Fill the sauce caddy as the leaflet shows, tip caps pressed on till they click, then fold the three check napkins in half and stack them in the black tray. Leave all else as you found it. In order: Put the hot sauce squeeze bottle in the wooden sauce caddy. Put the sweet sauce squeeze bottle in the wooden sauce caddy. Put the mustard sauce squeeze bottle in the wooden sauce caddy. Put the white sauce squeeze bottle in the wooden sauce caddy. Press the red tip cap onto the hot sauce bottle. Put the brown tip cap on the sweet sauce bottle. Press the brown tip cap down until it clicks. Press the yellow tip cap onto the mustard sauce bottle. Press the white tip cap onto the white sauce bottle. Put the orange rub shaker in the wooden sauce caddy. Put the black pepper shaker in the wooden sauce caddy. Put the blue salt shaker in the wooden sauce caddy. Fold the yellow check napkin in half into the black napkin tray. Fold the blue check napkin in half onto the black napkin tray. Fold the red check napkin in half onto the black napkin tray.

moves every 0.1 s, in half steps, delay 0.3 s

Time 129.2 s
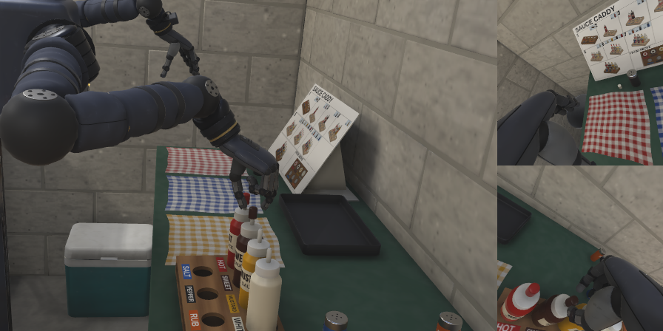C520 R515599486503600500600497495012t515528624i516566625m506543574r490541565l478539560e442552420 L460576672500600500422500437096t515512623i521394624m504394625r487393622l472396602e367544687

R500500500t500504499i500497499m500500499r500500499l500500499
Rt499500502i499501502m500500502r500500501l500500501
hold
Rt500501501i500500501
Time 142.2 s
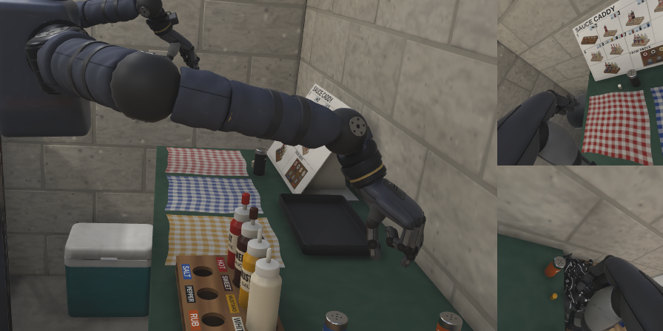C520 R572606451499600500593501464019t515523625i515571626m507543574r490540566l479539559e474539435 L460576672500600500422500437096t515512623i521394624m504394625r487393622l472396602e367545687

R512578491
R502572497
R498560499
R500546500
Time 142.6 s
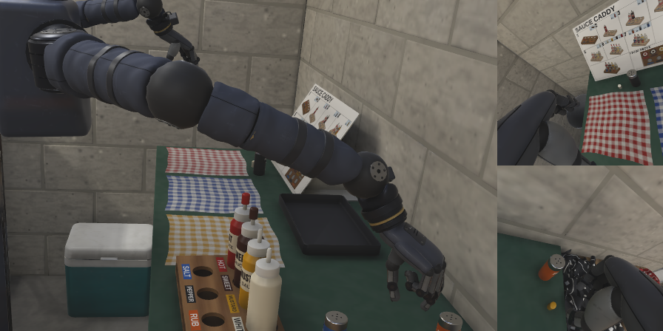C520 R581622445500600500591500459019t515523625i515571626m507543574r490540566l479539559e484544443 L460576672500600500422500437096t515512623i521394624m504394625r487393622l472396602e367545687

R500532500
R499522502
hold
R500502500
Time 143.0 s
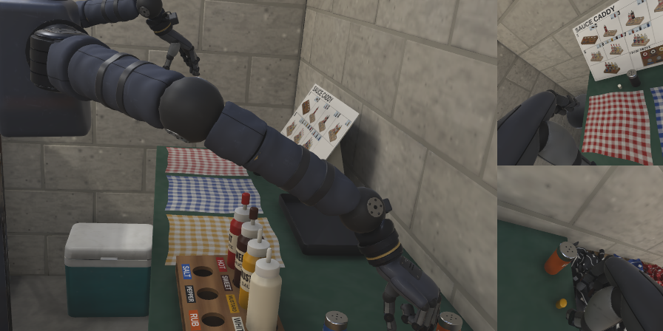C520 R581635445500600501591500458019t515523625i515571626m507543574r490540566l479539559e487549447 L460576672500600500422500437096t515512623i521394624m504394625r487393622l472396602e367545687

hold
hold
R500506500t500502500i500498500
R500514500t500506499i500494499m500500499r500500499l500500499
R500522500t500501500i500498500m499500500r500499500l500499500
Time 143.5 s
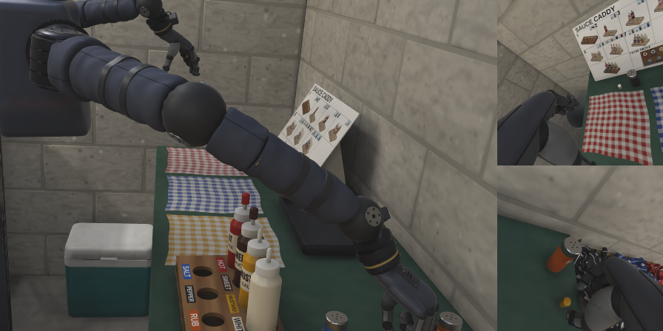C520 R581638445500600500591500458019t515523625i515571626m507543574r490540566l479539559e488551448 L460576672500600500422500437096t515512623i521394624m504394625r487393622l472396602e367545687

R500526500t499500500l500500501
R501526498t500499500r500500501l500500501
R500526500
R500522500
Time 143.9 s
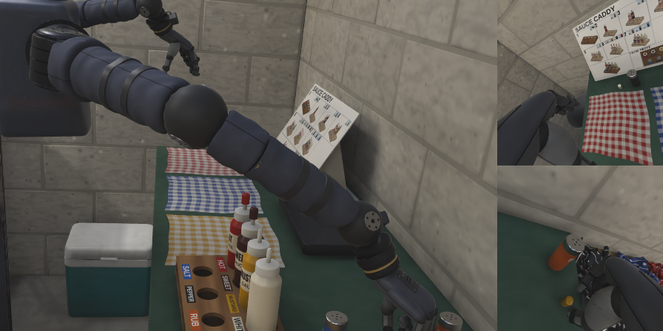C520 R581640445500600500591500458013t515527624i515567625m506543574r490540566l479539559e489552449 L460576672500600500422500437096t515512623i521394624m504394625r487393622l472396602e367545687

R500518500
R501512498
R500508500
hold
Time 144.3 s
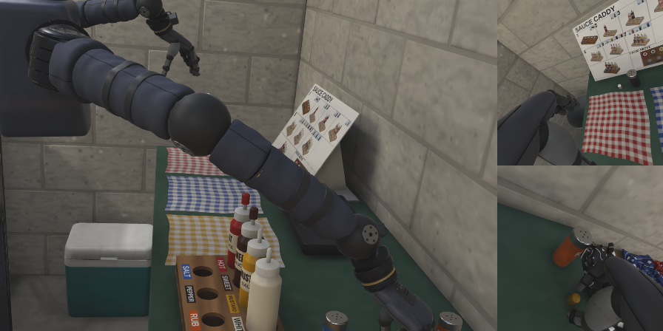C520 R581646445500600501591500458015t515526624i516568626m506543574r490540567l479539560e490556452 L460576672500600500422500437096t515512623i521394624m504394625r487393622l472396602e367545687

hold
hold
Rt500504500i500494499
hold
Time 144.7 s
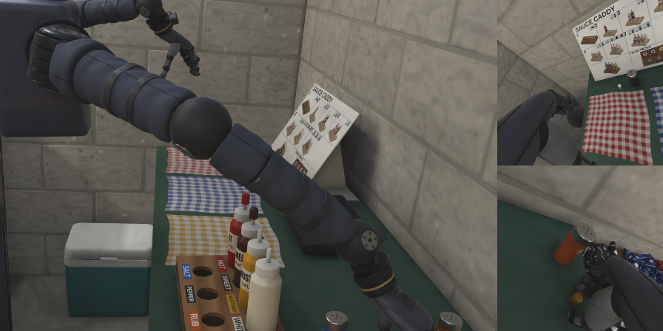C520 R581648445500600501591500458015t515526624i516568626m506543574r490540567l479539560e490557453 L460576672500600500422500437096t515512623i521394624m504394625r487393622l472396602e367545687

Rt500504500i500495500
Rt500504500i500497500
Ri500496500
Rt500503500i500495500
Rt500504500
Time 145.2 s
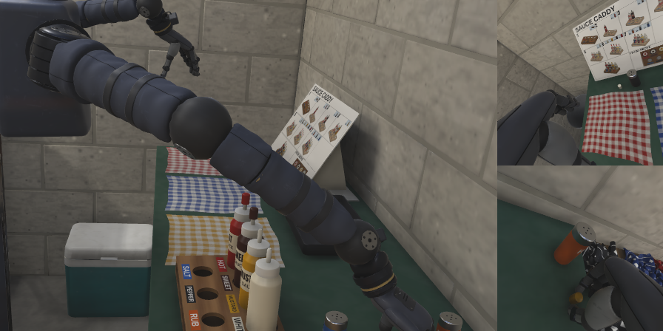C520 R581648445500600500591500458008t515530624i516563625m506543574r490540567l479539560e490557453 L460576672500600500422500437096t515512623i521394624m504394625r487393622l472396602e367545687

Rt500504499i500497499r500500499l500500499
R500500500t501510497i502491496m500500497r500500497l500500498
Rt502516495i503485494l501500497
Rt501516494m501500497r500500497
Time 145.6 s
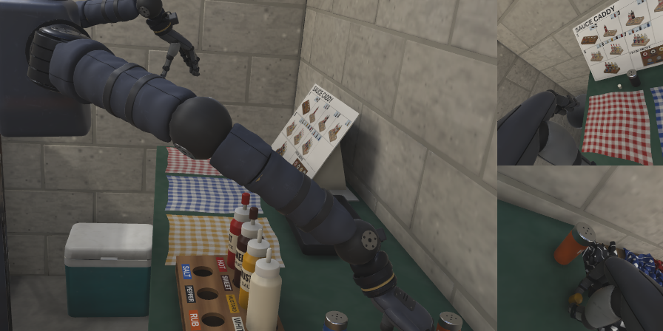C520 R581648445500600500591500458004t515532625i515560626m506543574r490540567l479539560e490557453 L460576672500600500422500437096t515512623i521394624m504394625r487393622l472396602e367545687

Rt501516494i502485494m501500497r500500497l501501497
Rm500500497r500500497
Ri502484494m500500497r500500497l500500498
Rm500500497r500500497l500500498
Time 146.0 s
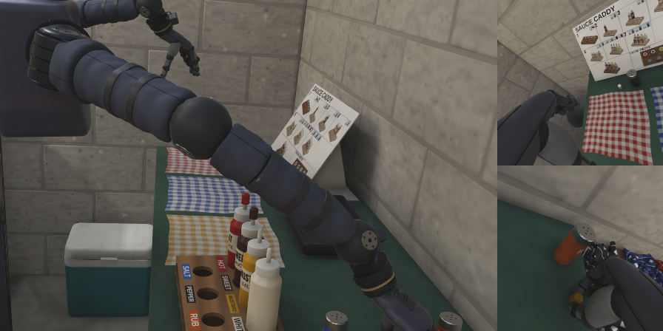C520 R581648445500600500591500458002t515534624i517559625m506544571r490540563l479539557e490557453 L460576672500600500422500437096t515512623i521394624m504394625r487393622l472396602e367545687

hold
Rt502515495m500500497r500501497l500501498
R500496500
R500488500m500500497l500501498
R497478500
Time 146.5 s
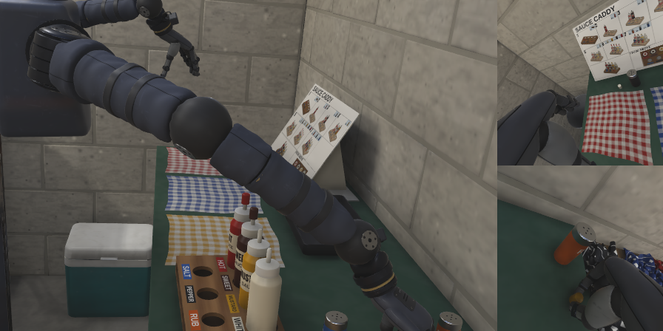C520 R581648445500600500591500458002t515534623i516559625m507544567r490540559l479540553e490557453 L460576672500600500422500437096t515512623i521394624m504394625r487393622l472396602e367545687

R497470500t501515495m500501498r500501499l500501499
R497460500
R496448502
R496436502r499502499
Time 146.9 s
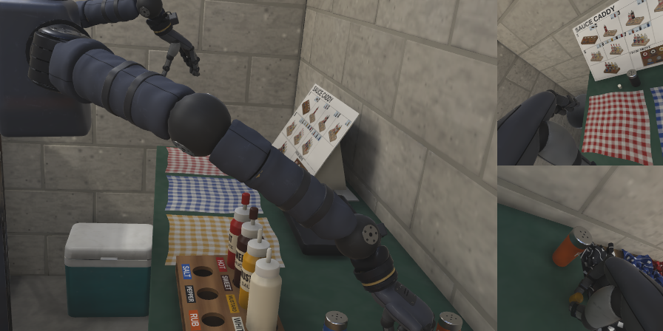C520 R581645445500600500591500458002t516534624i516559625m507544564r490541557l478541551e490555451 L460576672500600500422500437096t515512623i521394624m504394625r487393622l472396602e367545687

R495426503
R492418504
R488418503
R479422507
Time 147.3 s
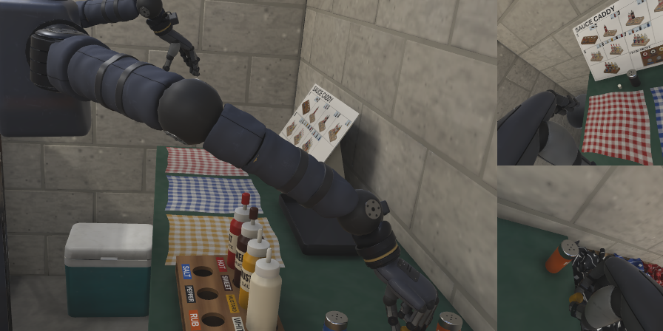C520 R580633445500600500591500458003t515534624i516559625m507545563r490543556l478542551e487550447 L460576672500600500422500437096t515512623i521394624m504394625r487393622l472396602e367545687

R471430510499498502500
R458438515499494502500
R447448519500490500500
R436456523502488501500
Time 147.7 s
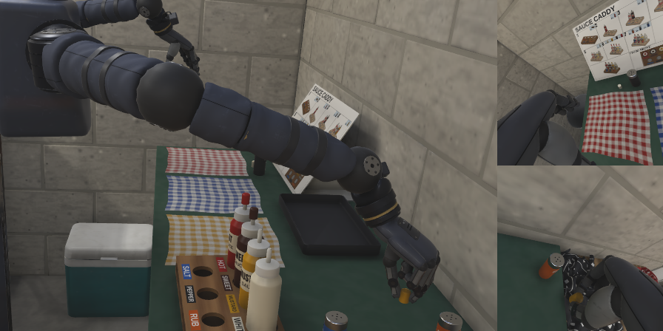C520 R577616446500600500591500458003t515534624i516559625m507545563r490543556l478542551e480543440 L460576672500600500422500437096t515512623i521394624m504394625r487393622l472396602e367545687

R428464527502486501500
R424470529502486501500
R421470529500486500500
R421470529499486502500
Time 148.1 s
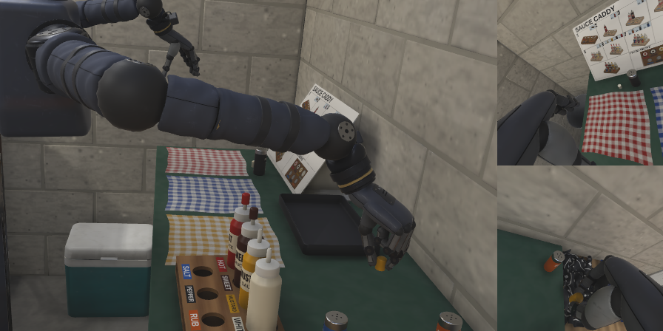C520 R565605451500600500594500465003t515534624i516559625m507545563r490543556l478542551e469542431 L460576672500600500422500437096t515512623i521394624m504394625r487393622l472396602e367545687

R420470531500486503500
R421470529502486501500
R421470529502486501500
R424478529502488501500
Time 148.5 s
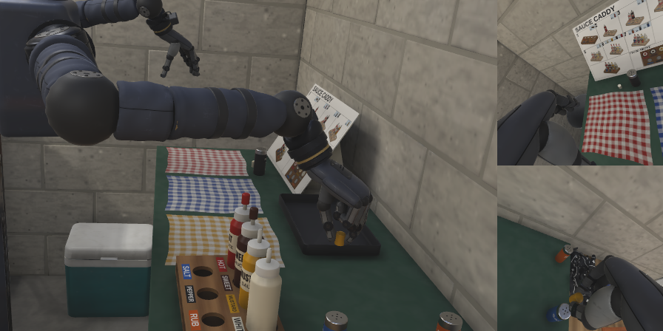C520 R548598457501600499597499475003t515534624i516559625m507545563r490543556l478542551e455545424 L460576672500600500422500437096t515512623i521394624m504394625r487393622l472396602e367545687

R431490527500490503500e453524491
R440506524500492503500
R451518520
R458526515
